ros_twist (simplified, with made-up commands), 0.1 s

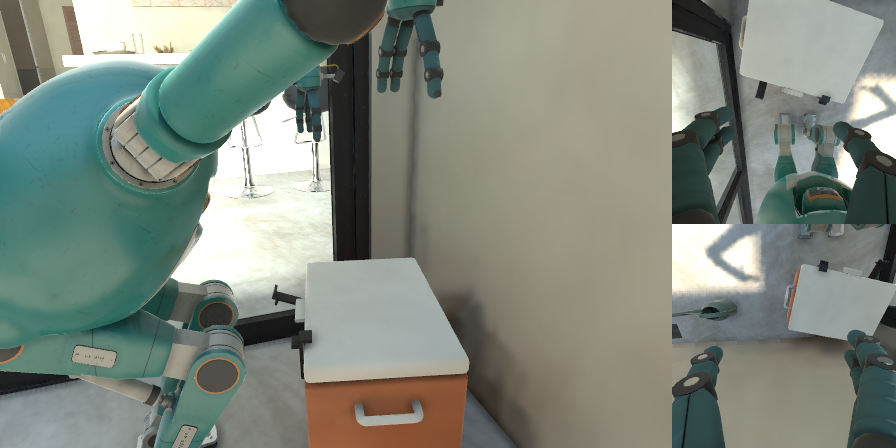R 476 -266 909, 0 0 -100, 0 100 0, 126, tips 0 -75 146, 12 74 147, -12 74 147. L 417 114 799, 0 1 -100, -2 -100 -1, 105, tips 0 62 146, 12 -61 147, -12 -61 147. Camera 185 -856 940, 26 90 -35, 96 -29 -3

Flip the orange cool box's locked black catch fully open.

right_twist: {linear: {x: 0.000, y: -0.001, z: 0.000}, angular: {x: 0.00, y: 0.00, z: 0.00}}
right_gripper: {position: 0.126}
right_thumb: {thumb_x: 0.000, thumb_y: 0.000, thumb_z: 0.000}
right_index: {index_x: 0.000, index_y: 0.000, index_z: 0.000}
right_middle: {middle_x: 0.000, middle_y: 0.000, middle_z: 0.000}
left_twist: {linear: {x: -0.012, y: -0.094, z: -0.201}, angular: {x: 0.04, y: -0.01, z: -0.15}}
left_gripper: {position: 0.090}
left_thumb: {thumb_x: 0.000, thumb_y: -0.011, thumb_z: 0.001}
left_index: {index_x: 0.000, index_y: 0.022, index_z: 0.000}
left_middle: {middle_x: 0.000, middle_y: 0.022, middle_z: 0.000}
